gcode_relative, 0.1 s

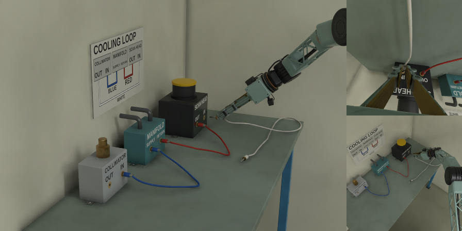R 928 -797 79, 77 2 -64, -2 100 1, 13. Base. Camera 357 1280 787, 34 -88 -32, -93 -36 1

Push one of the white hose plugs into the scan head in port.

G91 G1 X2.3 Y0.1 Z-1.8 A0.0 B0.0 C0.0 S0.0
